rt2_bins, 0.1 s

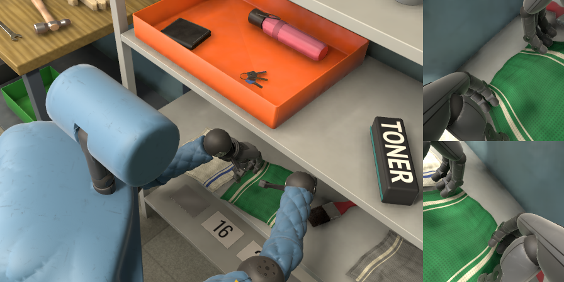R 659 210 29, 0 0 -100, 55 84 0, 44, tips 17 16 124, 26 77 125, 6 77 125, -15 77 121. L 545 328 25, 0 1 -100, -84 -54 -1, 45, tips 17 -16 124, 26 -77 124, 6 -77 124, -15 -77 121. Camera 289 -519 1087, 12 68 -73, 99 -16 2

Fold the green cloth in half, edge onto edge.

0 128 128 123 128 128 128 137 128 128 128 128 128 128 128 128 128 128 128 128 128 127 124 128 128 128 136 128 128 128 128 128 128 128 128 128 128 128 128
